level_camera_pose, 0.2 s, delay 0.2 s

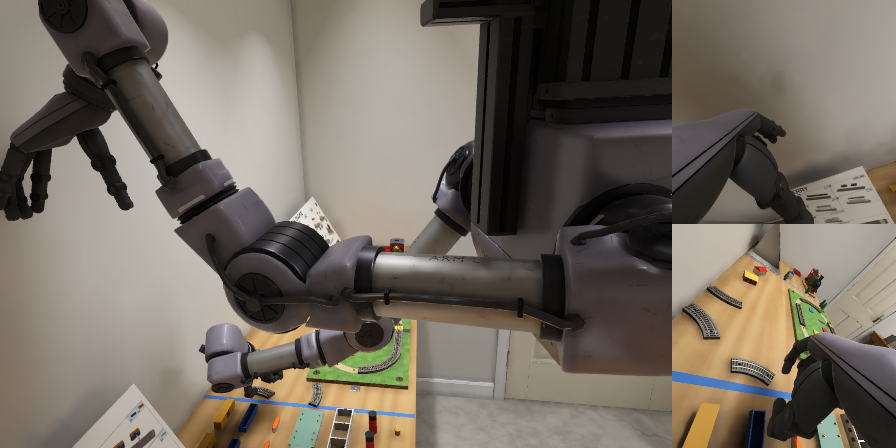R -216 695 874, 1 100 1, 54 -2 84, 20, tips 16 22 109, 23 70 109, 5 44 74, -11 40 66, -27 38 59. L -333 121 517, 0 100 0, 100 0 3, 96, tips 15 12 123, 26 -105 124, 5 -106 125, -16 -106 122, -40 -102 103. Base. Camera 1606, -2 30 95, 100 5 0
R446674469501600501554498584020t500500500i500500500m500500500r500500500l500500500 L417530379500600500600500503096t500500500i500500500m500500500r500500500l500500500 B500500500

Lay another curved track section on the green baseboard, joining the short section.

R446671474501600501551499586020i500501500
